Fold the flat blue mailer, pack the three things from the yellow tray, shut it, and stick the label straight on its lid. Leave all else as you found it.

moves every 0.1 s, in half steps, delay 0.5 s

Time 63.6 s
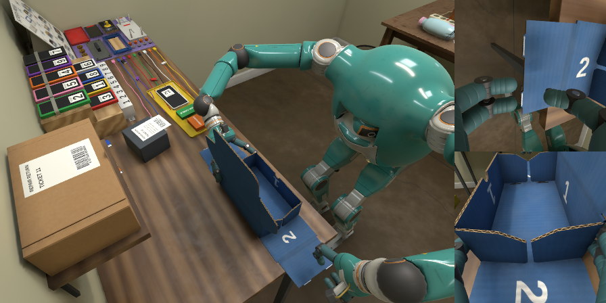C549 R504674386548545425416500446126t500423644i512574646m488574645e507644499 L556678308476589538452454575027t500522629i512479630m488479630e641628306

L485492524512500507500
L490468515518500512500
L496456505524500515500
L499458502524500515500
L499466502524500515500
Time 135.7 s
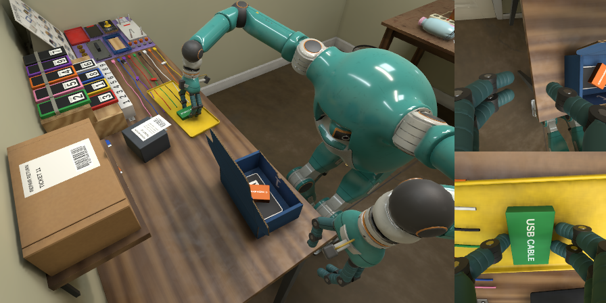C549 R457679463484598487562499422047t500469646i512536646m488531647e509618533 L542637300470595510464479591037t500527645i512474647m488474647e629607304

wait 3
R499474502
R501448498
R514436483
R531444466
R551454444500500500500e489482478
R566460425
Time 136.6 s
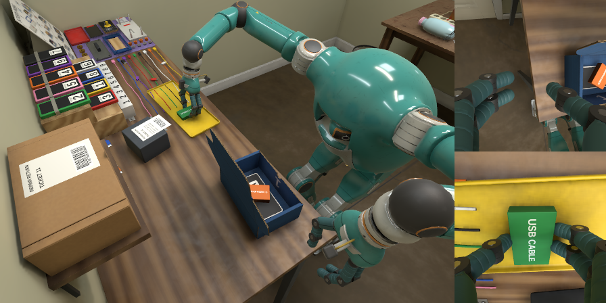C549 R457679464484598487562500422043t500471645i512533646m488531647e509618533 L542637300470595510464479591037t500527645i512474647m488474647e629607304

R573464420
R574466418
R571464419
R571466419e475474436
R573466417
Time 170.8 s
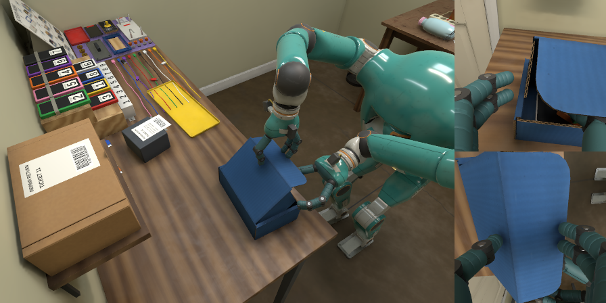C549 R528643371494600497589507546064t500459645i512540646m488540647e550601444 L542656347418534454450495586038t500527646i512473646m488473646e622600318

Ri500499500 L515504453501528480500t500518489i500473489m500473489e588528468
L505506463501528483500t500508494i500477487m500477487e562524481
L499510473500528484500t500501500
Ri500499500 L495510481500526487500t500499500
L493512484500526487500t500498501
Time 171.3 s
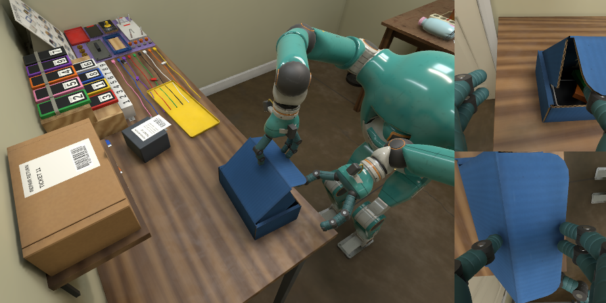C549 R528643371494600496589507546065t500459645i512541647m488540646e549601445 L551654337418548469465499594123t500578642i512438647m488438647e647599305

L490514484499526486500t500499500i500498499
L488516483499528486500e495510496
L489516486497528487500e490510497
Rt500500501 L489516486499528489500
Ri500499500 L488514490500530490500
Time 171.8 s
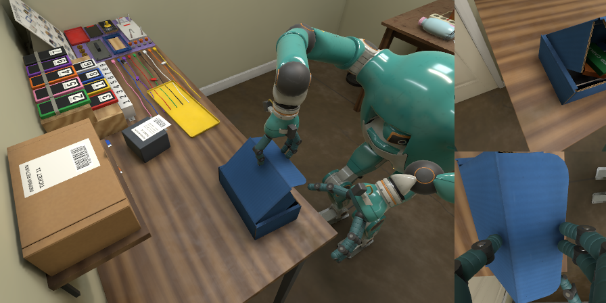C549 R528643371493600496589508545065t500459645i512541647m488540647e549601445 L553656328421561491490502599126t500595632i512408635m488408635e663604300

L486514491501530493500
L487514494501530496500
Rt500501499 L484514497501530496500
L486512499501530498500
L484512500503530500500
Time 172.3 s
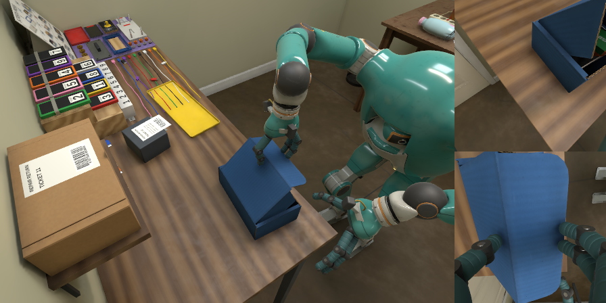C549 R528643371493600496589508545065t500459645i512541647m488540647e549601445 L550660324429570510516502599126t500594632i512406634m488407634e662605299

L483512502504528501500
L483512505505528504500
Ri500499500 L485510506505530507500
L484510507506530508500
L481510508506530508500e462524505
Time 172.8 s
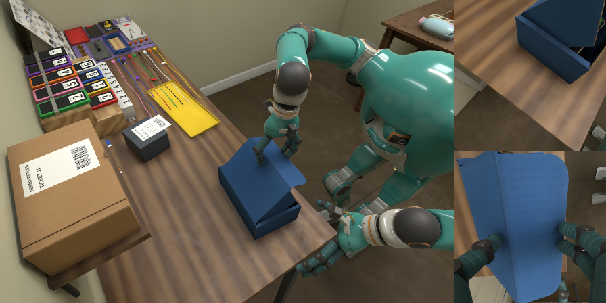C549 R528643371493600496589508545065t500459646i512541647m488540647e549601445 L546664323438572530542499591126t500594632i512406634m488407634e656610298

L482510509506528508500
L484510510506526508500
L484510510505524507500
L483510512505522507500
L484510513506520505500
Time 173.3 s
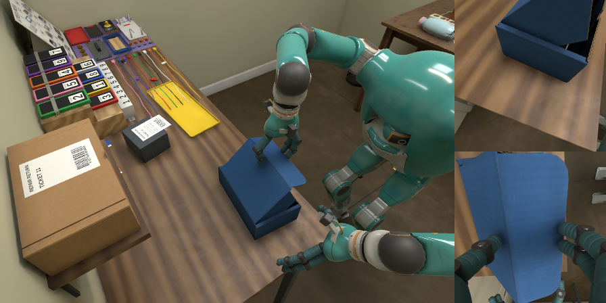C549 R528643371493600496589508545064t500459645i512540647m488540647e549601445 L542667325446568549565497576126t500594632i512406634m488407634e648618298

Rt500501501 L483510515506518505500
L481512520503516505500
L479512526503514505500e462534515
L479512529503510503500e470536514
Rt500501500 L483512530t500496503i500504503m500504503e482526509
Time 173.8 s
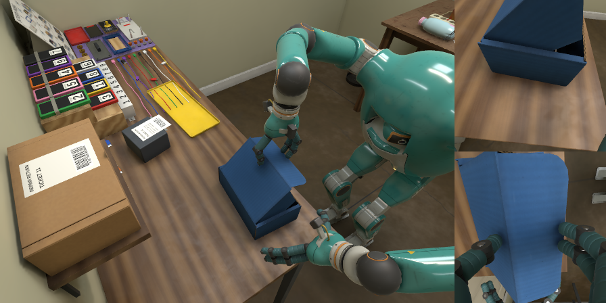C549 R528643371493600496589508545064t500459645i512540647m488540647e549601445 L538669328455562565582499558126t500594632i512406634m488407634e637625300

L485512531502500501500t500489509i500512509m500512509
L484512529t500489508i500512508
Rt500501499 L489506520t500488508i500512507m500514508
Lt500486507i500510505m500515507
Li500501500m500514504
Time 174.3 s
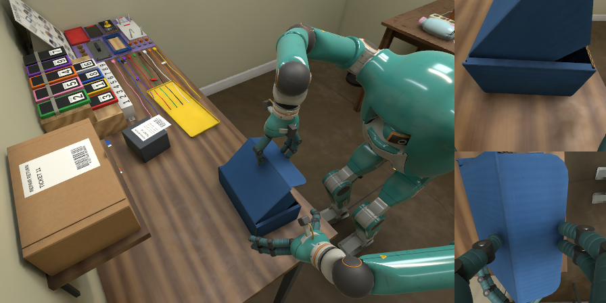C549 R528643371493600496589508545064t500459646i512540647m488540647e549601445 L533672334463557573589500546126t500594632i512406634m488407634e627633304

Rt500499500 Lt500502499m500499499
Lt500498501i500504502m500502501
Lt500491503i500511505m500507503
Lt500486505i500514506m500511505
Li500512505m500511504
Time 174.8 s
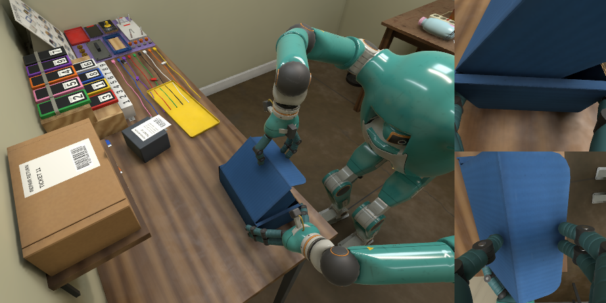C549 R528643371493600496589508545063t500460645i512540647m488540647e549601445 L530674340462556574589500546126t500581642i512417641m488422644e625636306

Lt500488505i500511505m500512505
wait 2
Lm500511504
Rt500503500i500497500m500497500
R503504503t500506500i500495500m500495500
R508508506499502502500t500515498i500489499m500489499
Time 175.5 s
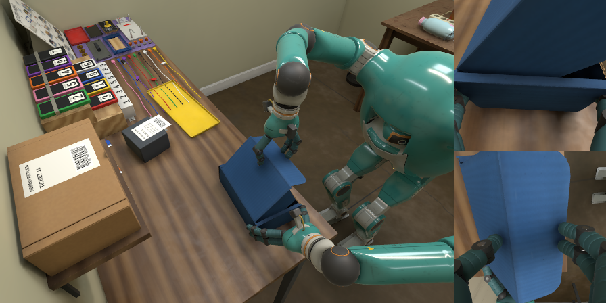C549 R528643371493600496589508545064t500459645i512540647m488540647e549601445 L530674340462556574589500546126t500579643i512420642m488423645e625636306

R511512509499502504500t500512498i500491499m500492499
R511514506498500506500t500508499i500495499
R500518500493500512500t500498501i500502501m500502501
R489522494490500518500t500499501i500501501m500501501e492496522
R481522492488500524500t500502500i500497500m500498500e494494523
R480522489487500526500t500506499i500495499m500495499e494496523 Lt500487505i500508504
R484520492484500529500
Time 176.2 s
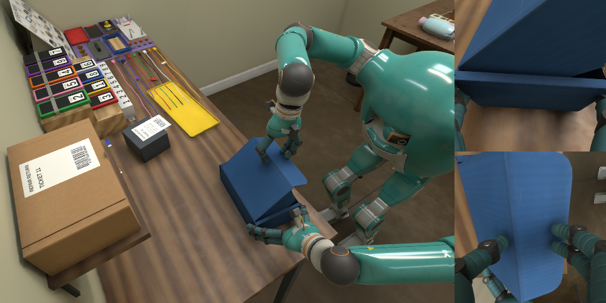C549 R529644372492600496589509545048t500467645i512532646m488532646e548601447 L530674340462556574589500545126t500579643i512421643m488423645e625636306

R489520494485500531500i500495500m500496500 L500500500500500500500
R499524502483500533500t500503500i500495500m500496500
R506528505483500533500
R512530507483500533500t500503500i500496500m500496500
R512530507483500530500t500504500
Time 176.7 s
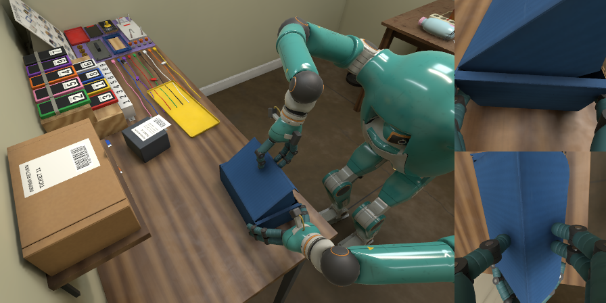C549 R526650370471595486585532542044t500470645i512531646m488531646e546600453 L530674340462556574589500545126t500579643i512420643m488423645e625636306

R507520504489500520500
R503508503499500504500t500504499
R505502504507500488500t500501500i500499500m500499500e503494500
R511502506512500476500t500500499i500501500m500501500
R516508508512500476500t500499500i500502500m500502500
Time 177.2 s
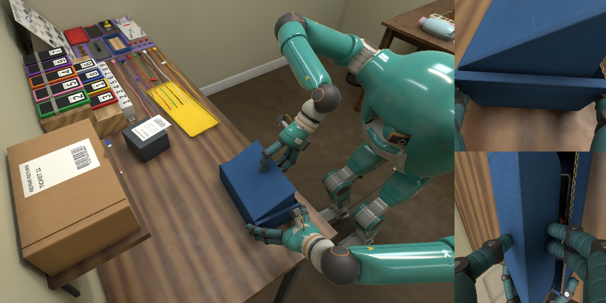C549 R526655371444578472570562535038t500472645i512527646m488527646e545599460 L530674340462556574589500545126t500579643i512420643m488423645e625636306

R521516509510500482500t500502499i500501500m500501500
R524522512506500489500t500502499i500502500m500502500
R524530512502500494500t500500499i500506500m500506500
R521536512503500497500t500496499i500508500m500508500
R518536510t500496500m500507500
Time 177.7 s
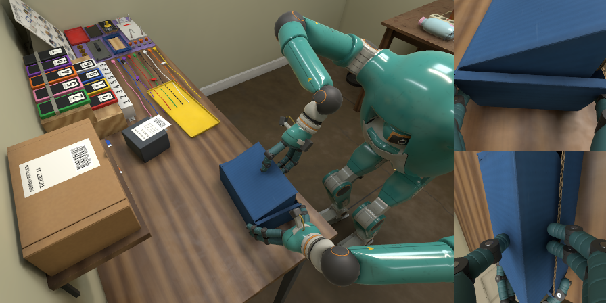C549 R529657372449582474573557537043t500467646i512528646m488527646e544599461 L530674340462556574589500545126t500579643i512420643m488423645e625636306

R511530506t500498500m500505500
R504526501i500502500
R502516501t500504500
Rt500505500
R500504500t500506500
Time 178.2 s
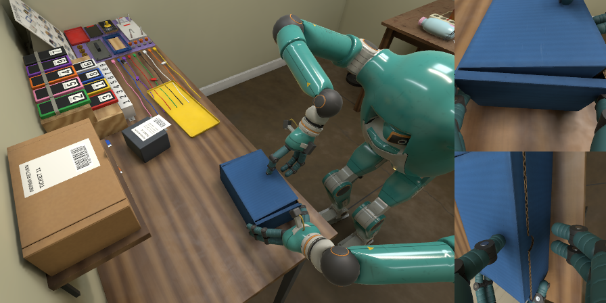C549 R534664375455586477577550539055t500461645i512534646m488533646e543601460 L530674340462556574589500545126t500579643i512420643m488423645e625636306

Rt500507500
Rt500508500
Rt500508500
R500500500t500509500 Lt500490504i500507503m500509503
R498476499e507484501 Lt500497501i500502501m500503501
R494450501t500508500e511472509 Lt500501500i500499500m500499500
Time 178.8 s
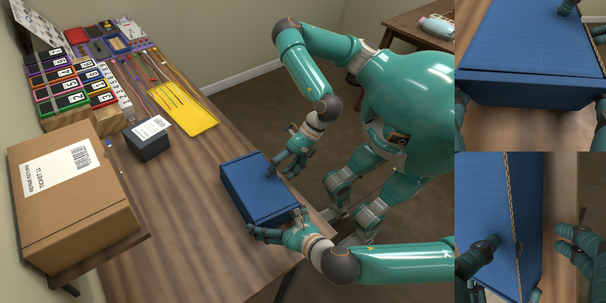C549 R535668375455586477577550539062t500457645i512536646m488536646e543603460 L530674340462556574589500545126t500579643i512420643m488423645e625636306

R485438509497498503500t500502500 Lt500502499i500498499m500498499
R474440520495498506500t500497500 L501498496t500503498i500497498m500496498
R456448531492496509500t500495500 L511486478t500503497i500496497m500496497
R440454542491492511500 L522470461t500498501i500505503m500504502
R432458548491492514500 L529450467496504505500t500499501i500512506m500512504
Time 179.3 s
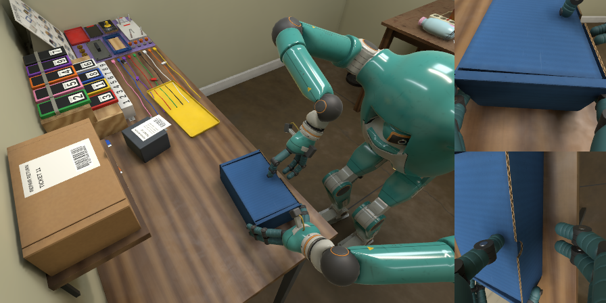C549 R535666375455587478577550539055t500464646i512536646m488537646e543602460 L530674340463556574589500545126t500579643i512420643m488423645e625636306

R431460550490492515500e500500580 L533436488491510511500t500502500i500512506m500511504
R432458548489492514500e504500578 L534426509489514517500i500512503m500509502
R438460545490492512500 L535420523488516518500i500511501m500512500
R460476530495496509500 L538422533486518520500i500513500m500512500
L539428537485518521500i500512500m500512500
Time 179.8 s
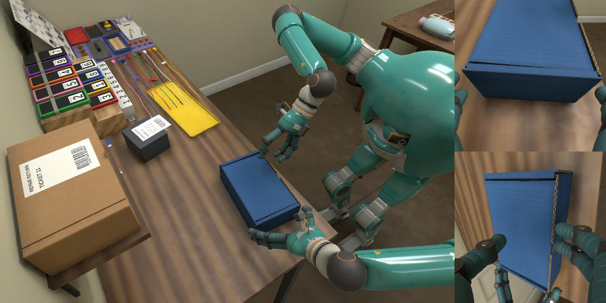C549 R528653380452583473573556539056t500463645i512536646m488537646e543597473 L531672336462556574589500546126t500583640i512416640m488419643e627634304

L541432541485518521500i500512500m500512500
L538436542486518520500i500512500m500512500
R500500500 L524460527491512511500i500512500m500512500
Li500512500m500512500
L500500500500500500500i500512500m500512500
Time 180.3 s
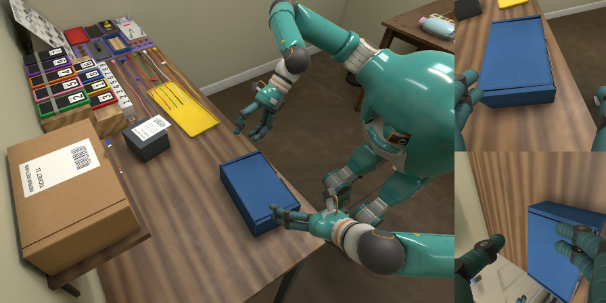C549 R509641393444574462563567539057t500462645i512536646m488537646e544598491 L541651338463558572593518533126t500585640i512436647m488439647e637625301

L498502499i500512500m500512500
Li500512500m500512500
Li500512500m500512500
Li500512500m500512500
Li500512500m500512500
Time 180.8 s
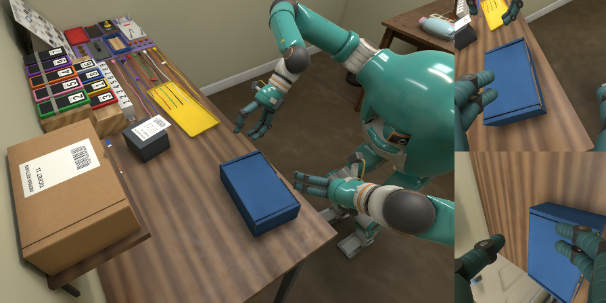C549 R509641393444574462563568539057t500462645i512536646m488537646e544598491 L549638346463560571592533520114t500585640i512453646m488455647e643619299

Li500512500m500512500
Li500512500m500511500
Li500507500m500505500
Li500505500m500504500
Lt500484506i500504498m500504498
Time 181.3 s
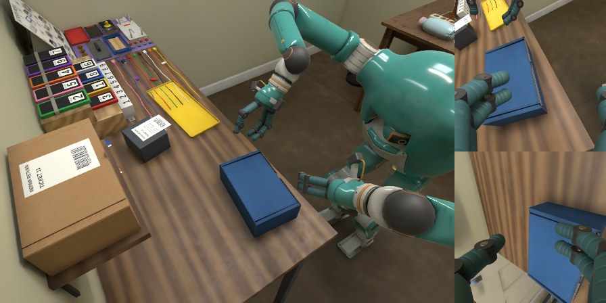C549 R509641393444574462563568539057t500462645i512536646m488537646e544598491 L549639346463560571592533520097t500585640i512470647m488472647e643620299

Lt500462509i500513495m500514495
Lt500477504i500502500m500501500
Lt500480500
Rt500498501i500502501m500502501 Lt500486498
Rt500490503i500510503m500510503 Lt500484499
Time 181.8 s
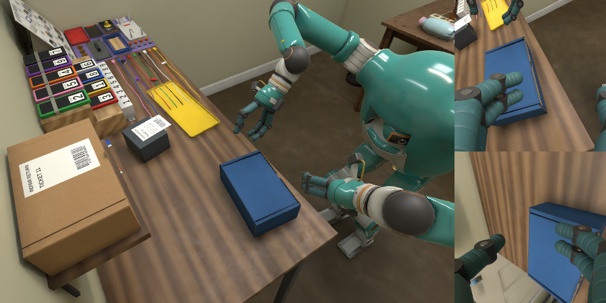C549 R509641393444574462563568539057t500462645i512536646m488537646e544598491 L549639346463560571592533520084t500585640i512484647m488485647e643620299

Rt500480503i500523503m500522503 Lt500485500
Rt500470500i500532500m500531500 Lt500489499
Rt500473498i500524499 Lt500488499
Ri500518497m500518497 Lt500488499
Rt500491498 Lt500488500
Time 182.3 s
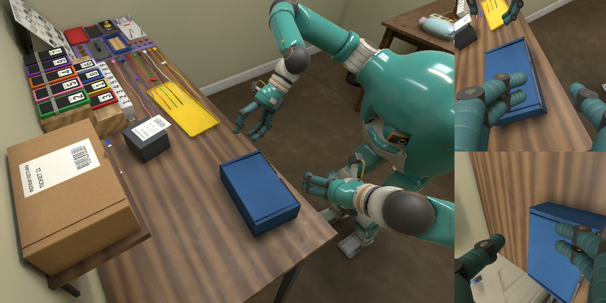C549 R509641393444574462563568539057t500462645i512536646m488537646e544598491 L549639346463560571592533520049t500555646i512488646m488489646e643620299

Lt500489500
Lt500489500
Lt500489500
Lt500490497i500509497m500509497
Lt500499500i500499500m500499500
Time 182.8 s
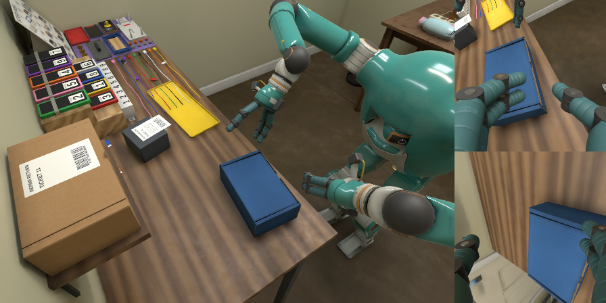C549 R509641393444574462563568539124t500428647i512569648m488569648e544598491 L549639346463560571592533520028t500532645i512487646m488487646e643620299

Lt500496499i500503499m500503499 B503498500
Lt500488496i500507497m500507497 B514493499
Lt500501501i500498501m500499501 B528486498
Lt500502502i500496502m500496502 B539481496
B543479496
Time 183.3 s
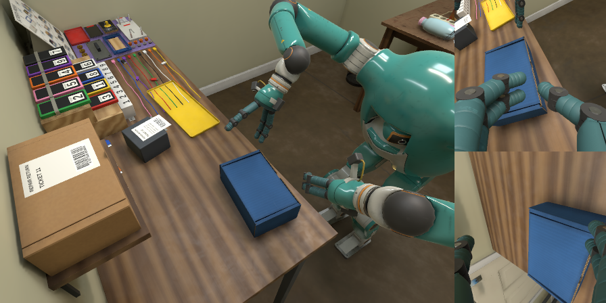C549 R509641393444574462563568539126t500425646i512574647m488573647e544598491 L549639346463560571592533520011t500516645i512488646m488488646e643620299

R500500500 Li500496501m500496501 B540480497
B529485498
B514493499
L507496501
hold
